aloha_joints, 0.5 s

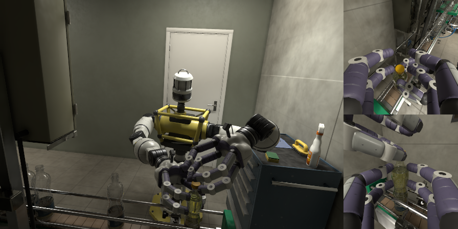R joints 89 -16 -62 35 -115 14 -91, 1081 377 170, 68 73 -2, 73 -68 0, 35, tips 29 -32 233, 29 29 233, -29 31 233, -29 -33 233. L joints 107 38 -75 51 -67 59 -119, 1088 380 271, 68 -59 -44, -66 -75 0, 42, tips 29 34 234, 29 -34 234, -29 -32 233, -29 33 234. Torso joints 365. Camera 1649 486 632, -91 -33 -25, -36 93 6
[1.875, 0.657, -1.304, 0.885, -1.171, 1.029, -2.082, 0.21, 0.029, 0.034, 0.234, 0.029, -0.034, 0.234, -0.029, -0.032, 0.233, -0.029, 0.033, 0.234, 1.555, -0.277, -1.083, 0.611, -2.015, 0.251, -1.580, 0.17, 0.029, -0.032, 0.233, 0.029, 0.029, 0.233, -0.029, 0.031, 0.233, -0.029, -0.033, 0.233, 0.365]

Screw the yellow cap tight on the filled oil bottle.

[2.077, 0.678, -1.598, 1.201, -1.667, 0.935, -1.196, 0.10, 0.029, 0.022, 0.234, 0.029, -0.022, 0.234, -0.029, -0.022, 0.234, -0.029, 0.023, 0.234, 1.552, -0.277, -1.086, 0.609, -2.009, 0.250, -1.589, 0.10, 0.028, -0.017, 0.228, 0.032, 0.006, 0.224, -0.026, 0.002, 0.221, -0.026, -0.002, 0.222, 0.365]
